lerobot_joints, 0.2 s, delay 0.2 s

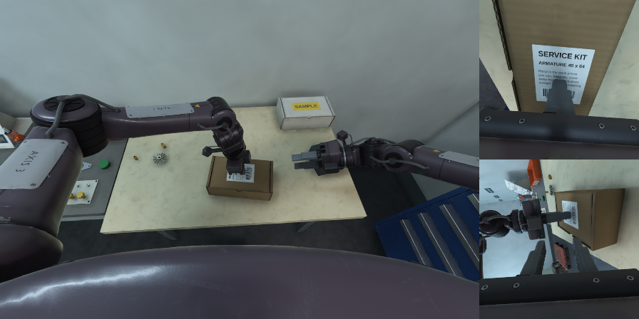R joints 77 73 -115 99 -10 47 -44, 444 -187 969, 10 92 -38, -4 -38 -93, 40. L joints 77 18 -102 84 -62 -4 58, 463 -12 873, -2 -21 -98, 99 -11 1, 0. Torso joints 806. Base. Head 0 58. Camera 122 -3 1503, 53 0 -85, 0 -100 0
{"right_j1.pos": 77.4, "right_j2.pos": 72.6, "right_j3.pos": -115.4, "right_j4.pos": 99.0, "right_j5.pos": -10.4, "right_j6.pos": 46.7, "right_j7.pos": -43.5, "right_grip.pos": 36, "left_j1.pos": 77.3, "left_j2.pos": 17.8, "left_j3.pos": -102.4, "left_j4.pos": 83.6, "left_j5.pos": -61.6, "left_j6.pos": -4.2, "left_j7.pos": 58.0, "left_grip.pos": 0, "t1.pos": 806.4, "forward.pos": 0.0, "left.pos": 0.0, "turn_left.pos": 0.0, "pan.pos": 0.0, "tilt.pos": 58.1}

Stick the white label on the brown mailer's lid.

{"right_j1.pos": 77.4, "right_j2.pos": 72.8, "right_j3.pos": -115.4, "right_j4.pos": 99.2, "right_j5.pos": -10.4, "right_j6.pos": 46.8, "right_j7.pos": -43.6, "right_grip.pos": 36, "left_j1.pos": 77.8, "left_j2.pos": 14.2, "left_j3.pos": -101.1, "left_j4.pos": 82.7, "left_j5.pos": -63.8, "left_j6.pos": -4.5, "left_j7.pos": 60.7, "left_grip.pos": 0, "t1.pos": 806.1, "forward.pos": 0.1, "left.pos": 0.1, "turn_left.pos": 0.0, "pan.pos": -0.1, "tilt.pos": 58.0}
